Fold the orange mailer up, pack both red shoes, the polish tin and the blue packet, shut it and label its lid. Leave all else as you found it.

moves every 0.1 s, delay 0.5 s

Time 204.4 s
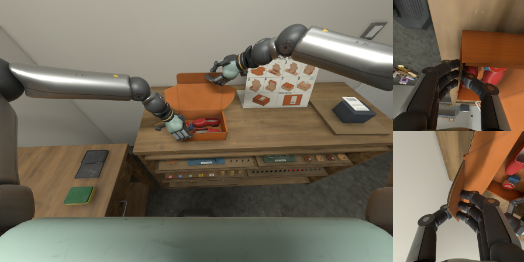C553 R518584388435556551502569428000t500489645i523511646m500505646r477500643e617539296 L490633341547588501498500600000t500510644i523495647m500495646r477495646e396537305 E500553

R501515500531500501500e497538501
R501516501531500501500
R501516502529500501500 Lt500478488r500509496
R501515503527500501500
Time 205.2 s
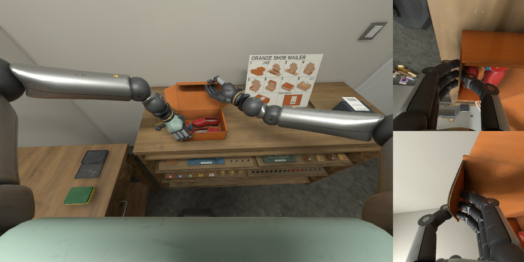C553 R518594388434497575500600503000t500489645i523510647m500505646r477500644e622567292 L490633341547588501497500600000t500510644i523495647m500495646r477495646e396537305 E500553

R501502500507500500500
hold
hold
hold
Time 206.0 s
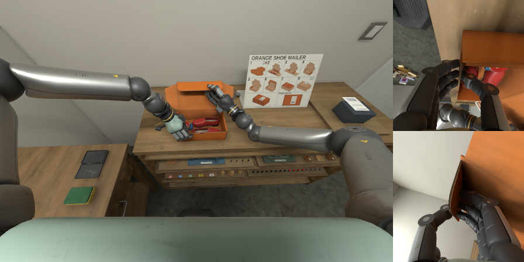C553 R518600389434472570499593537000t500489645i523509646m500505646r477501644e612581295 L490633341547588501497500600000t500510644i523495647m500495646r477495646e396537305 E500553

R501487492480500499500t500499500i500499500m500499500r500499500e522469493 Lt500500499i500501500m500501500r500501500
R500481489471500499500i500501500m500501500r500501500e527455490 Lt500501500i500499500m500499500r500499500
R500479489464500498500i500501500
R499480489461500497500t500501499i500501500m500501500r500502500 Lt500500499i500499500m500499500r500498500
R500481490460500498500t500500499i500502500m500502500r500502500 Li500498500m500498500
R502483489464500498500t500496499i500505500m500506500r500505500 L500497499t500504500i500495500m500495500r500495500
R505482485478500498500t500491500i500508500m500511500r500512501 L500491499t500509500i500489500m500489500r500490500
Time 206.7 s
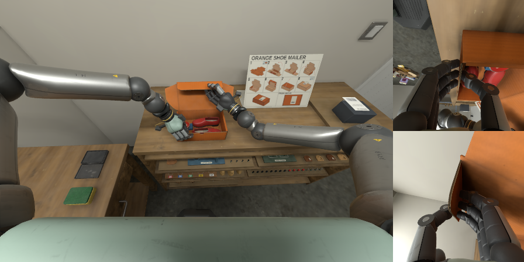C553 R518597387434486574499599517001t500487645i523509647m500506646r477501644e621570292 L490633341547588501498500600000t500512644i523495647m500495647r477495646e396537305 E500553

R509482481t500488500i500510500m500514500r500518502e508482489 L496482500500499498500t500514500i500486500m500486500r500487500
R515482476t500488500i500512500m500514500r500518502 L484470500502496492500t500514500i500486499m500486500r500486500
R523483475497500502500m500510500r500513501 L472462503503494486500i500489500m500489500r500489501
R531497479487500508500t500496500r500507501 L461466508503493483500t500505501
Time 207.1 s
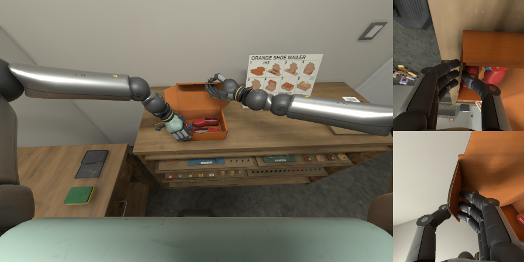C553 R518589383434528569500592462003t500486645i523511647m500507646r477503644e626550289 L489633341547588501498500600003t500513644i523493647m500493647r477493646e396537305 E500553

R538511486479500514500 L456473514503493483500t500501500r500496500
R542519489476500517500 L456479518503493483500r500498500
R545521490475500518500r500501500 L457481522503493483500t500499500
R545520490475500517500 L460482526503493483500
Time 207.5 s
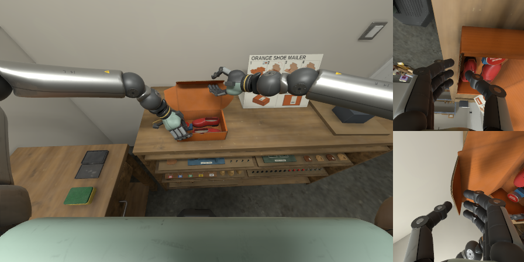C553 R523582375434538565501586450029t500475645i523522647m500521646r477521646e632545279 L485624341554584505494498600029t500526644i523479646m500479646r477480646e384536295 E500553

R543520494475500517500 L466483532504493483500e489511484
R539521508475500517500e497507506 L474485539504493483500
R531521523476500517500e490507525 L483487545503493483500
R519519537476500517500e479510540 L489490549503493483500
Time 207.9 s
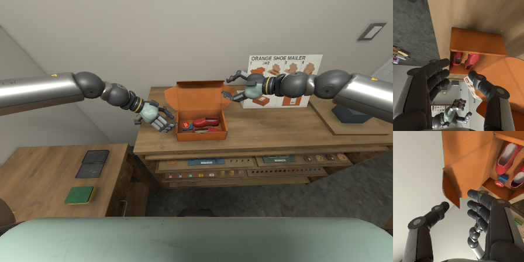C553 R540587369426541553484566426035t500472645i523526647m500525646r477525647e640550267 L468612349572568515482497598037t500529645i523474647m500474647r477474647e368543277 E500553

R509514538479500514500 L493493542503493486500
R503506522488500508500 L496495523502496492500
hold
R500497496 L500496496501499499500
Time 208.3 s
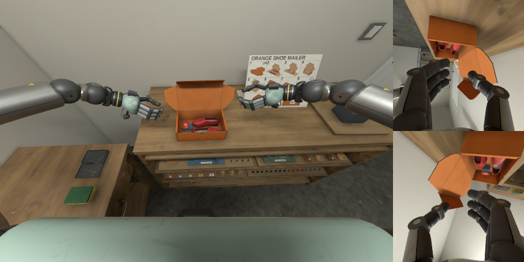C553 R558596370416538538471528408035t500472645i523526647m500525646r477526647e639553269 L454604365585546526472498596036t500528645i523474647m500474647r477474647e366549276 E500553

hold
hold
hold
hold
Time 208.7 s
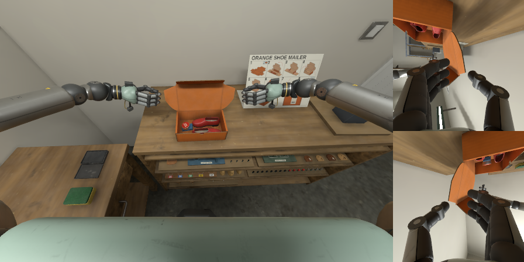C553 R562601381409531529470499405035t500472645i523526647m500525646r477526647e633556278 L452602378589532533465500594036t500528645i523474647m500474647r477474647e369553278 E500553

R500499500 L500500499
R500499500 L500499499
L500499500
hold
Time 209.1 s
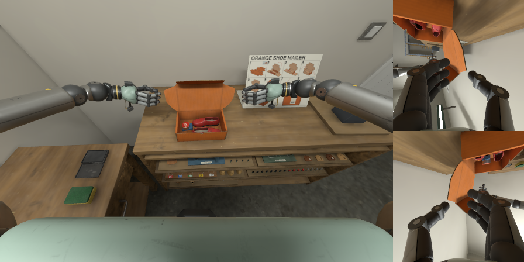C553 R562601381410531529469500405035t500472645i523526647m500525646r477526647e633557280 L452601379589531534464500593036t500528645i523474647m500474647r477474647e368553279 E500553

hold
hold
R494500504 L507503503500499500500
R489502509500499500500 L514506508500497500500
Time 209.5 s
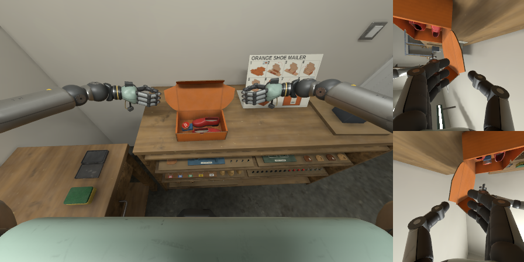C553 R562601382410531529469500405035t500472645i523526647m500525646r477526647e633557280 L452601379589531534464500593036t500528645i523474647m500474647r477474647e369554279 E500553

R486504512500498500500 L518508510
R486504512500498500500 L519507509
R484504508 L517505506
R481504505 L514503504
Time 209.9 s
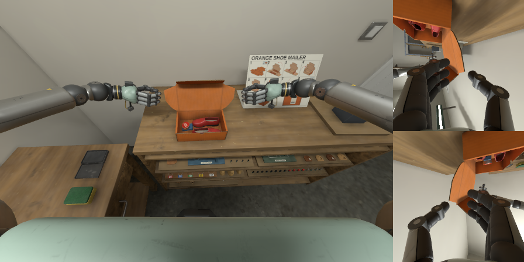C553 R562601382410531530469500405035t500472645i523526647m500525646r477526647e632557281 L452602380589531534464500593036t500528645i523474647m500474647r477474647e369554280 E500553

R482504503 L510502502
R485504503 L506501501
R489503502
R494501501
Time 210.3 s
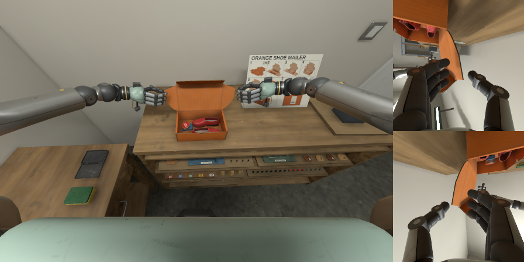C553 R555603387409531527472500404035t500472645i523526647m500525646r477526647e627558287 L460605384588531536462500593036t500528645i523474647m500474647r477474647e373556285 E500553

R498500499
hold
hold
hold
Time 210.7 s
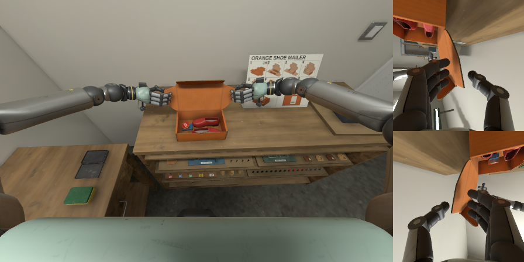C553 R548605389409531527472500404035t500472645i523526647m500525646r477526647e624560290 L464606385588531536462500592036t500528645i523474647m500474647r477474647e375557288 E500553

hold
hold
R500498498 L500498498
R500498497 L500498497
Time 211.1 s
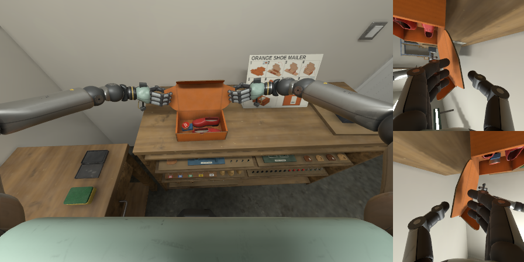C553 R547606389409531527471500404035t500472645i523526647m500525646r477526647e624560290 L463606385588531536462500592036t500528645i523474647m500474647r477474647e375557287 E500553

L500498497
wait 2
R500499499t500501500i500498500r500499500 Lt500499500i500502500m500501500r500501500
Rt500504500i500495500m500496500r500495500 Lt500496500i500505500m500505500r500505500
Ri500495500 Lt500495500i500505500
Rt500504500i500495500r500495500 Li500505500m500505500r500505500
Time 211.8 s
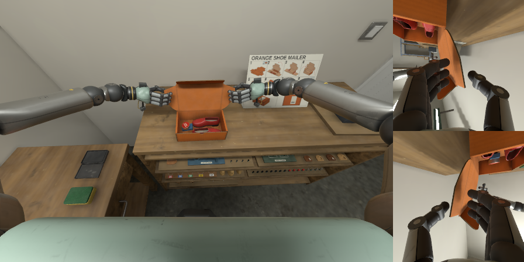C553 R547605389409531527471500404035t500472645i523526647m500525646r477526647e624560290 L463606385588531536462500592036t500528645i523474647m500474647r477474647e374557287 E500553

Rt500504500i500495500m500496500r500495500 Lt500496500i500506500m500505500r500505500
Rt500504500i500495500m500496500r500495500 Lt500496500i500505500m500505500r500505500
Rt500504500i500495500r500495500 Lt500496500i500506500m500505500r500505500
Rt500504500i500495500m500496500r500495500 Lt500496500i500506500m500505500r500505500
Rt500504500i500495500m500496500r500495500 Lt500496500i500506500m500505500r500505500
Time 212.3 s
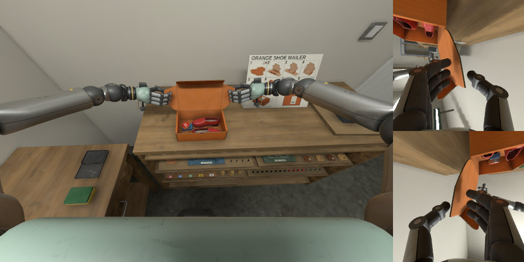C553 R547605389409531527471500404029t500475645i523522647m500522646r477522647e624560290 L463606385588531536462500592029t500525645i523478647m500478647r477478647e374557287 E500553

Rt500504501i500495500r500495500 Lt500496500i500506500m500505500r500505500
Rt500504501i500495500m500496501r500495500 Lt500496500i500506500m500505500r500505500
Rt500505500i500495500m500496501r500495500 Lt500496500i500506499m500505500r500505500
Rt500506500i500495500m500496501r500495500 Lt500496500i500501499m500505500r500505500
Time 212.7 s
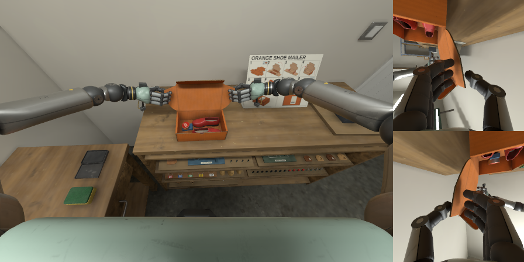C553 R547605389409531527471500404021t500480645i523517647m500519646r477517647e624560290 L463606385588531536462500592019t500521645i523484647m500484647r477484647e374557287 E500553

Rt500501500i500494500m500494500r500495500 Lt500501500m500505500r500505500
Ri500499500m500494500r500495500 Lt500499500i500503499m500501500r500501500
Ri500500499m500493499 Lt500495498i500506498m500502499r500502499
Rt500505498i500497498m500498499r500499499 Lt500489496i500508498m500504498r500503498
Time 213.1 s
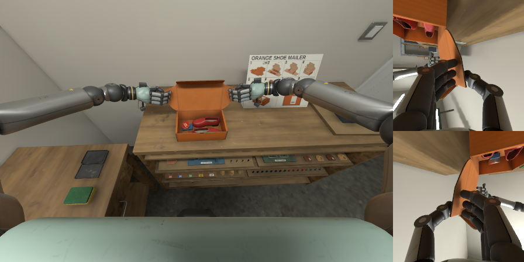C553 R547605389409531527471500404013t500483645i523511647m500515647r477511647e624560290 L463606385588531536462500592010t500517645i523490647m500489647r477489647e374557287 E500553

Rt500510496i500494498m500498498r500498498 Lt500487495i500509497m500505497r500505497
Rt500514494i500491497m500497497r500496497 Li500510497
Rt500514495i500490497m500495498r500495498 Li500511496m500506498r500503499
Rt500512495i500490496m500495498 Lm500506498
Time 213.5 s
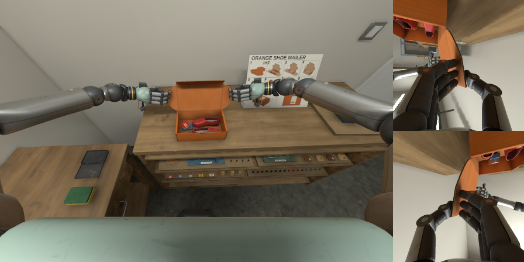C553 R547605389409531527471500404006t500484646i523509648m500508647r477506647e624560290 L463606385588531536462500592005t500516645i523490647m500493647r477493647e374557287 E500553

hold
hold
Ri500490496
hold
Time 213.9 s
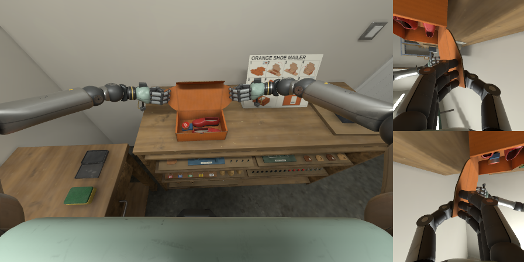C553 R547605389409531527471500404001t500487645i523509647m500506646r477503645e624560290 L464606385588531536462501593001t500513644i523491647m500494646r477496645e374557287 E500553

hold
R500499498501501500500 L499500498501499500500
R499498493501506500500 L500499494501494500500
R498497487500512500500 L502497488501487500500
R496496480501519500500 L506496480501481500500
R492495475501524500500 L510495476501476500500
R486495473501527501500i500493497r500495497e519501468 L516495474501473500500e491502486
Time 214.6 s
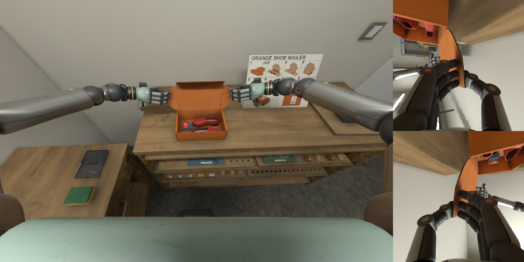C553 R547605389409531527471500404000t500488645i523509647m500506646r477503645e625560290 L463606385588531536462500592001t500513644i523492647m500494646r477496645e374557287 E500553

R481495473502528502500 L522495474501472499500i500506497m500504498r500504498e500505499
R477497474502528502500 L526497476502472499500e509511513
R476500476502527501500 L526499479503473499500e519519526
R477502479502524501500 L525502481503476499500e526525532
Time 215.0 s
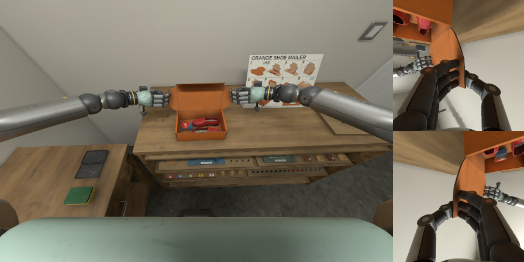C553 R547604382420531551447500415000t500488645i523506646m500505645r477504646e635561276 L465605379575531558439500579000t500513644i523494646m500495646r477496645e368557277 E500553

R480503483502520502500 L522503484503480499500e533532534
R483505484502515501500 L518504485502484499500e535538529
R487507484503510501500 L514506485502489499500e536540524
R491508485503507501500 L510508485503493499500i500509496r500502499e537538520
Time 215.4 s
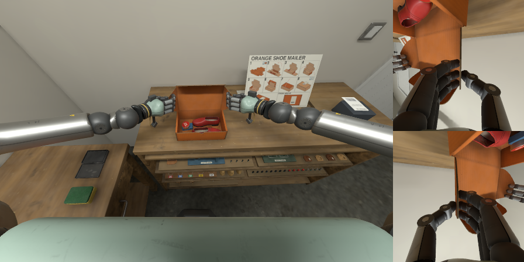C553 R539603373447529580417501444000t500489644i523507647m500505645r477503645e637563271 L473604370545528584412499548000t500512644i523494646m500496645r477497645e370562281 E500553

R493513483503504501500t500509497i500491496r500495498 L507513482503496499500e533539511
R495517482503501501500 L505517480504498499500e524542498
R498519482504500501500i500489495 L503520481504499500500e515541488
R498520484505499501500 L502521483504500500500t500491497i500512494e509537482
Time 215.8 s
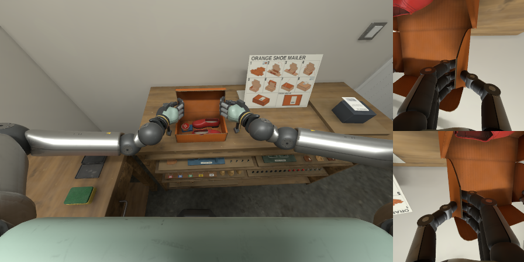C553 R534605367467525591406500466000t500489644i523508647m500506646r477503645e632572277 L480606364524525594403500525000t500512644i523493647m500495646r477497644e383576292 E500553

R499520488505498501500 L502521486504502500500e500528479
R500519490504496501500 L501520488504504499500e491517478
R501517492503494501500 L499517491503506499500e485507479
R502516494502493501500 L498516492502507500500
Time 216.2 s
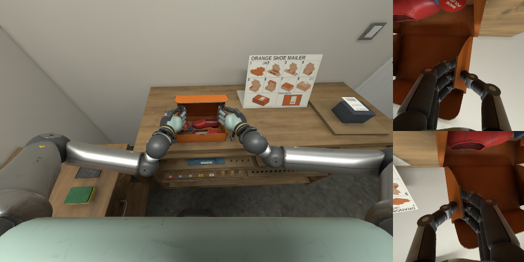C553 R533611360470520593405500470000t500489644i523509648m500506646r477502645e629581278 L480612358521519596402500521000t500512643i523491648m500495646r477498644e393592293 E500553

R501510497501494500500 L498510495501505500500
R499504499 L500504498
hold
L501501500500501501500
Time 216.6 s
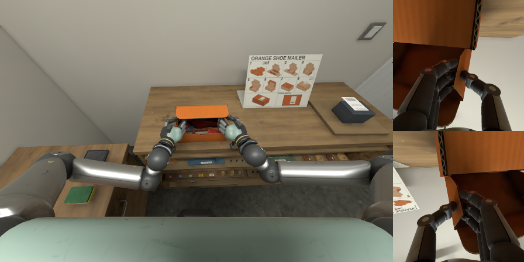C553 R534618355466513593406500466000t500489644i523509648m500506646r477502645e629586274 L480619353525513596403501525000t500512643i523491648m500495646r477498644e390601284 E500553

hold
Rt500507497i500491496m500496498r500497498
Rt500503499i500497498m500498499r500499499
Rt500499500i500501500m500501500r500501500
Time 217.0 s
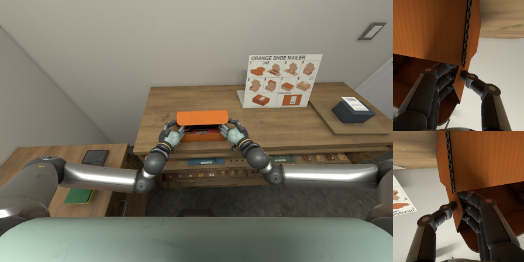C553 R535621354462512592408500462000t500489644i523508648m500506646r477502645e631585272 L479621352528512595404501528000t500512644i523493647m500495646r477498644e387600281 E500553

hold
Rt500499500i500501500m500501500r500501500
Rt500499500i500501500m500501500r500501500
Rt500498500i500503500m500503500r500503500
Rt500493500i500507499m500508500r500509501
Rt500488500i500511499m500512500r500514501
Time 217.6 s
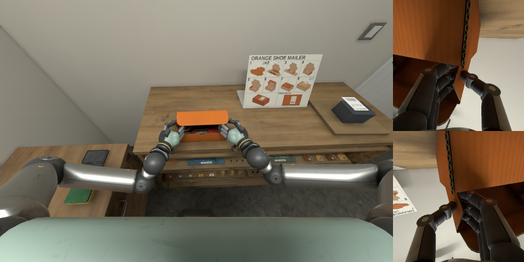C553 R535621354462512592408500461002t500487644i523509648m500507646r477503645e631585272 L479621352529512595404500529000t500512644i523493647m500495646r477498644e387599281 E500553

Rt500484500i500512500m500514501r500516502 L502500499
Rt500481499i500512500m500514501r500516501
Rt500480499i500512500m500513501r500515501
Rt500481498i500512499m500512500r500514500 Lt500492497
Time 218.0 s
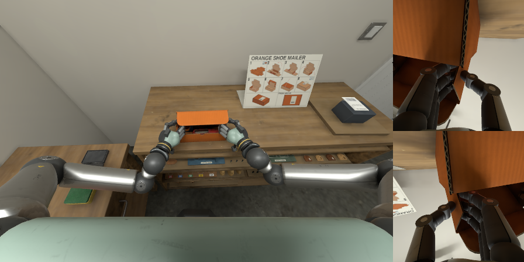C553 R535621354461512591408500461008t500484645i523512648m500510646r477506645e631585272 L479621352529512595404500529000t500512644i523493647m500495646r477497644e387599281 E500553

Rt500494500m500509500r500510500
Rt500502501m500506500
Rt500506501i500503500
Rt500505501
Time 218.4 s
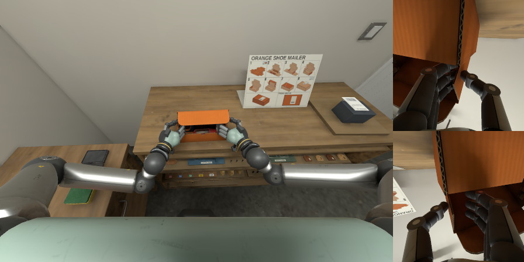C553 R535621354461512591408500461042t500465644i523526647m500525647r477525647e631585272 L480621352529512595404500529000t500512644i523494646m500495646r477496645e387600281 E500553

hold
hold
Rt500501500
R500499498
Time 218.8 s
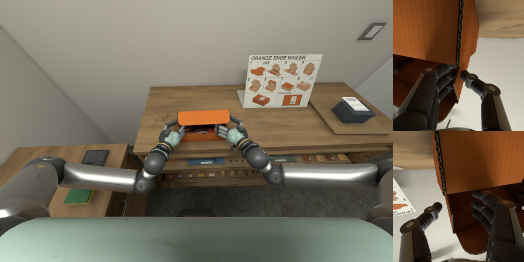C553 R535621354461512591408500461056t500460644i523534646m500534647r477534647e631585272 L480621352529512595404500529000t500512644i523494646m500495646r477496645e387600281 E500553

R502499494
R504499489
R507500483
R510500478
R514501477500496500500
R519500480501491500500
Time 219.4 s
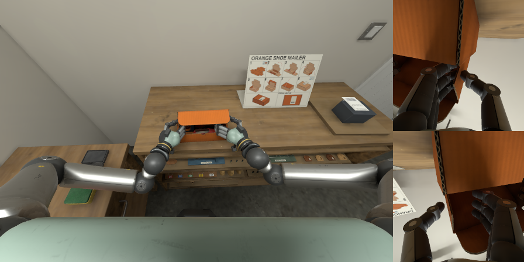C553 R535621354461512591408500461054t500463645i523535646m500535647r477534647e631585272 L480621351529512595404500529000t500512644i523494646m500495646r477496645e387600281 E500553

R529499488501485500500
R538496495500481500500
R532483501496482494500
R519468504492483487500
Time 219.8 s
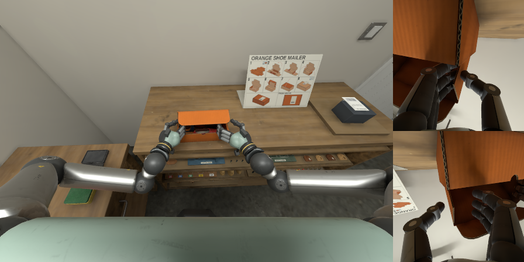C553 R538621346460513591408500460054t500463645i523535646m500535647r477535647e635582265 L480621351529512595404500529000t500512644i523494646m500495646r477496645e387600281 E500553

R509460506490484482500 Lt500493498m500503499r500505498
R495461506490484480500
R484460508490483479500
R472462509489482478500
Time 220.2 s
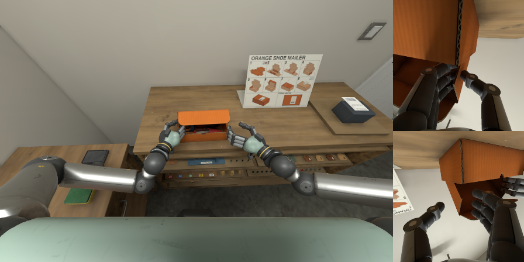C553 R551620342441513580419501441054t500463645i523535646m500535647r477535647e645564248 L480621352529512595404500529000t500512644i523494646m500495646r477496645e387600281 E500553

R461466510488482476500e481484578
R454474510488482475500e467474593
R450482509489481475500e451466595
R449491507489482477500e439465586
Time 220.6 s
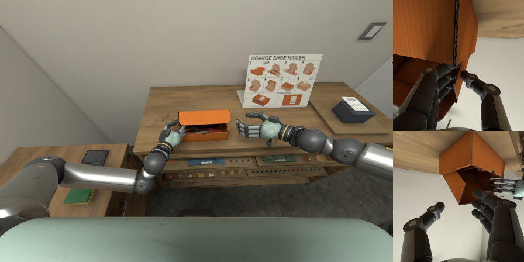C553 R552604344431540561438511422054t500463645i523535646m500535647r477535647e646555244 L480621352529512595404500529000t500512644i523495646m500495646r477496645e387600282 E500553

R448498505489482477500e426462578
R447506504489482477500e415458566
R447510503490484479500e410458550
R448510503492486482500e408464536
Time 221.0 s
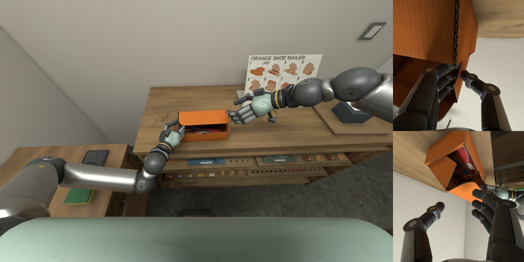C553 R535593347437571533465513407054t500463645i523535646m500535647r477535647e633546279 L480621351529512595404500529000t500512644i523495646m500495646r477496645e387600281 E500553

R465513501495491488500e436479519
R486516499e472493507
R501514499e498504502 Lr500507497
R504511499
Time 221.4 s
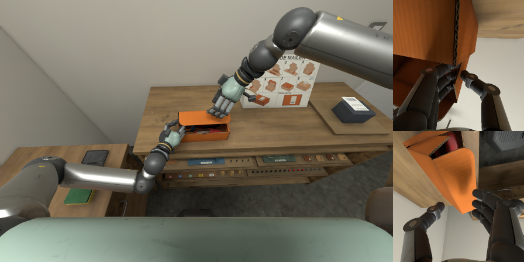C553 R513594349459591504495502400054t500463645i523535646m500535647r477535647e599528306 L480621351529512595404500529000t500512644i523495646m500495646r477496645e387600281 E500553

R501506499
hold
hold
hold
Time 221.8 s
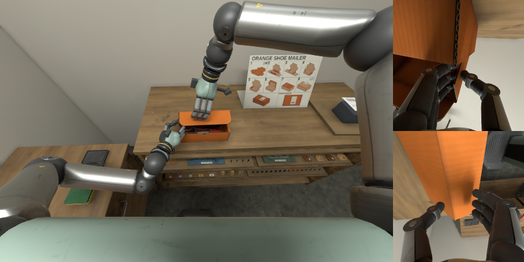C553 R502601349474596494505496400054t500463645i523535646m500535647r477535647e584524311 L480621351529512595404500529000t500512644i523495646m500495646r477496645e388600281 E500553

hold
hold
R501500499
R502500500i500499500
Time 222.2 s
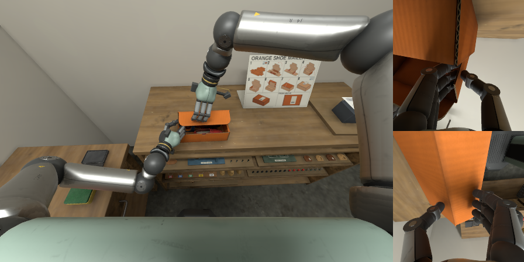C553 R502603349473596495505496400054t500463645i523535646m500535647r477535647e583525312 L480621351529512595404500529000t500512644i523495646m500495646r477496645e387600281 E500553

hold
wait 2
Lt500496498i500505498m500502499r500504498
Lt500499500i500501500m500501500r500501500
Lt500501500i500499500m500499500r500499500
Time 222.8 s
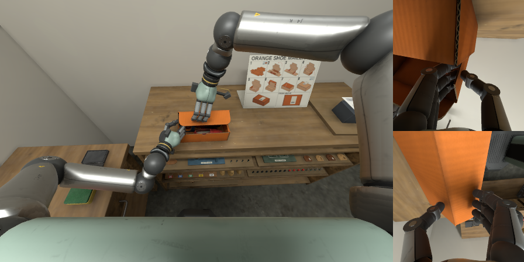C553 R502603350473596495505496400054t500463645i523535646m500535647r477535647e584525312 L480621351529512595404500529000t500512644i523495646m500495646r477496645e387600281 E500553

hold
Lt500501500i500499500m500499500r500499500
Lt500501500i500499500m500498500r500499500
Lt500504500i500496500m500496500r500496500
Lt500509500i500489500m500489500r500489500
Lt500513500i500486500m500486500r500485501
Lt500513500i500485500m500485500r500484501
Lt500513500i500486500m500486500r500485500
Ri500499501 Lt500512500i500487500m500487500r500487500
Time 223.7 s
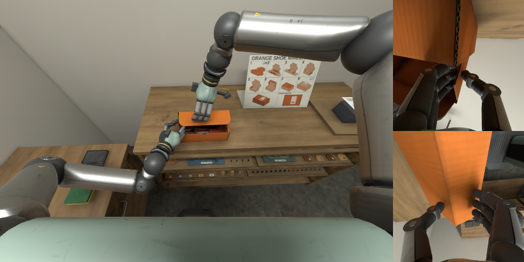C553 R502603350473596495505496400054t500463645i523535646m500535647r477535647e583525312 L480622351529512595404500529004t500514645i523493646m500493646r477494646e387600281 E500553

Li500490500m500490500r500490500
Lt500505500
Lt500501500
hold
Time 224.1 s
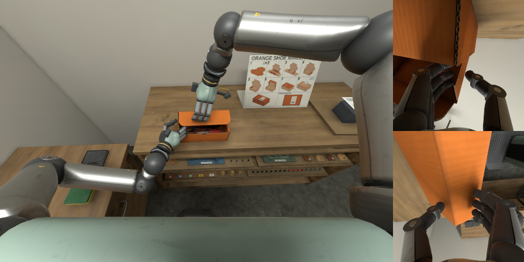C553 R502603350473596495505496400054t500463645i523535646m500535647r477535647e583525312 L480622351529512595404500529030t500526645i523479646m500479646r477479646e387600281 E500553

Ri500500499
hold
hold
hold
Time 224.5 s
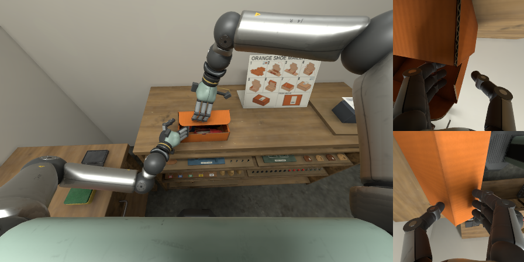C553 R502603350473596495505496400054t500463645i523534647m500535647r477535647e583525312 L480622351529512595404500529051t500535645i523467646m500467646r477467646e387600281 E500553

L500499497
L498499492
L496500485e495507487
L495500479e493512478
L492500476500502500500e487506476
Ri500501500 L488500477501506500500
L480499480501512500500e461460481
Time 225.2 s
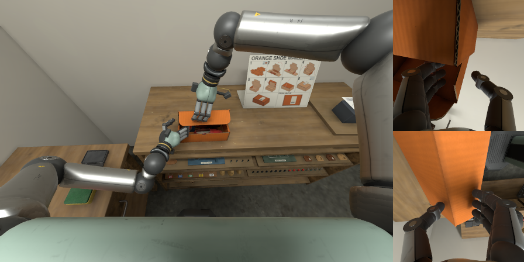C553 R502603350473596495505496400054t500463645i523534646m500535647r477535647e583525312 L480621351529512595404500529050t500535645i523467646m500467646r477467646e387600280 E500553

L468498487500517500500e449432476
L463498496499518506500e451424470
Ri500500501 L474497508496515521500
L488495518495511534500
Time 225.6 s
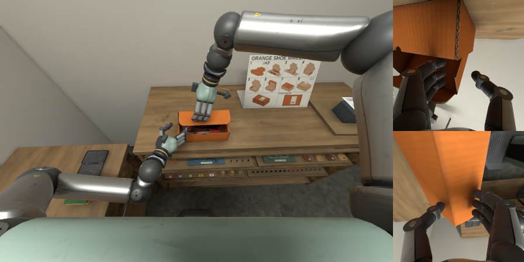C553 R502603350473596495505496400054t500463645i523535646m500535647r477535647e583525312 L476622342531512594405500532050t500535645i523467646m500467646r477467646e380601270 E500553

L497496523496511537500
L501498523496512535500
R501500499i500499500 L501499522495514534500
L500498522495517533500
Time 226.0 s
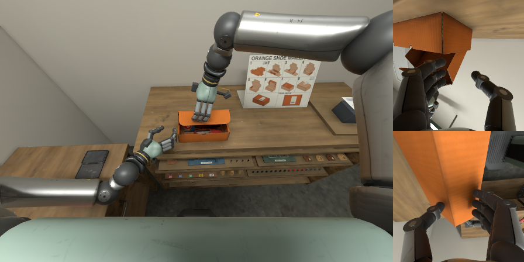C553 R502603350473596495505496400054t500463645i523536646m500535647r477535647e584525312 L464622338550516585415493552051t500535645i523467646m500467646r477467646e363574260 E500553

L499498523494518532500e521471546
Ri500498499 L501497525492521533500
L501494529490527535500
L502495532488532535500
